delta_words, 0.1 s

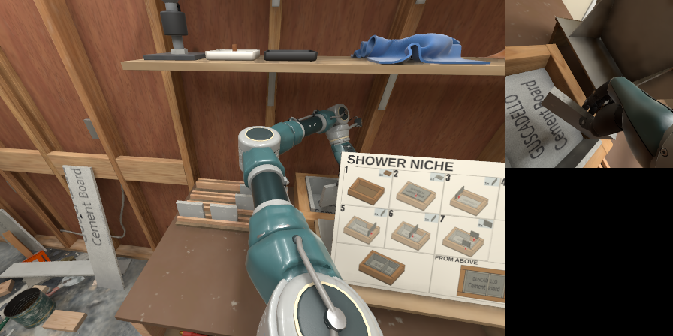R 316 401 522, -1 100 2, 41 2 -91, 9, tips 15 33 125, 21 58 126, 4 57 124, -12 55 122, -27 54 109. Base. Head -66 33. Camera 600, 0 55 84, 100 0 0

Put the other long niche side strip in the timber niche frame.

R left 2 down 17 near 7 cw 5 close 9t500507498i500495499m500499500r500499499l500501500 B500500500 E501500
